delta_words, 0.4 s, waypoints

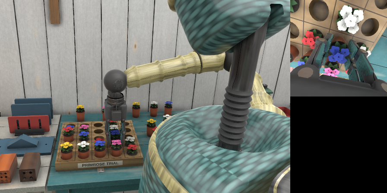R -90 551 952, 0 100 0, 98 0 18, 38. Base. Camera 1475, 2 37 93, 100 -5 0

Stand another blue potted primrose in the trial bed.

R left 1 down 9 close 2 B500500500
